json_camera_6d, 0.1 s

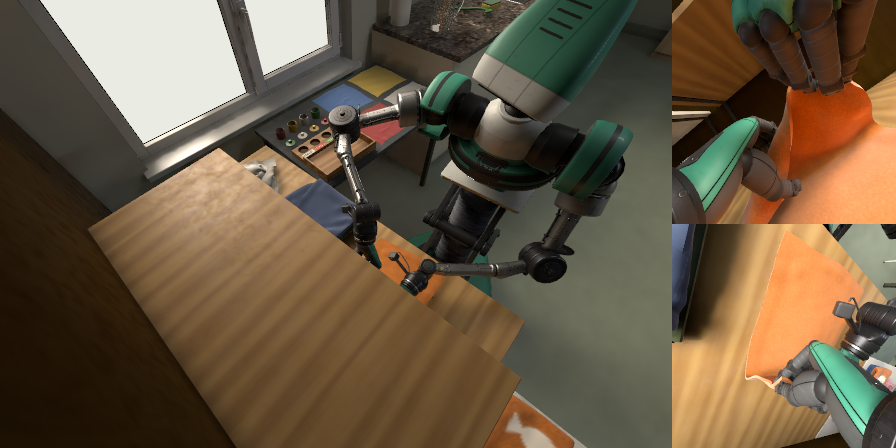R 48 161 917, -51 84 17, 72 31 62, 0, tips 15 42 124, 21 49 125, 5 51 125, -12 47 122, -28 49 110. L 110 286 894, -51 81 28, 53 4 85, 56, tips 15 -11 125, 21 -83 125, 4 -82 125, -13 -84 122, -28 -86 109. Base. Camera 949, -6 -58 -81
{"right": {"position": [0.048, 0.161, 0.917], "rotation": [-0.468, -0.439, 0.767, 0.721, 0.313, 0.619], "gripper": 0.000, "thumb": [0.015, 0.042, 0.124], "index": [0.021, 0.049, 0.125], "middle": [0.005, 0.051, 0.125], "ring": [-0.012, 0.047, 0.122], "little": [-0.028, 0.049, 0.110]}, "left": {"position": [0.110, 0.286, 0.894], "rotation": [-0.681, -0.579, 0.448, 0.526, 0.040, 0.850], "gripper": 0.056, "thumb": [0.015, -0.011, 0.125], "index": [0.021, -0.083, 0.125], "middle": [0.004, -0.082, 0.125], "ring": [-0.013, -0.084, 0.122], "little": [-0.028, -0.086, 0.109]}, "base": [0.000, 0.000, 0.000]}

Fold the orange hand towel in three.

{"right": {"position": [0.048, 0.161, 0.916], "rotation": [-0.469, -0.439, 0.767, 0.721, 0.312, 0.619], "gripper": 0.000, "thumb": [0.022, 0.086, 0.096], "index": [0.018, 0.023, 0.111], "middle": [0.005, 0.038, 0.118], "ring": [-0.012, 0.047, 0.122], "little": [-0.028, 0.048, 0.110]}, "left": {"position": [0.112, 0.286, 0.895], "rotation": [-0.681, -0.579, 0.448, 0.526, 0.040, 0.850], "gripper": 0.048, "thumb": [0.015, -0.016, 0.125], "index": [0.021, -0.078, 0.125], "middle": [0.004, -0.077, 0.125], "ring": [-0.013, -0.079, 0.122], "little": [-0.028, -0.080, 0.109]}, "base": [0.000, 0.000, 0.000]}
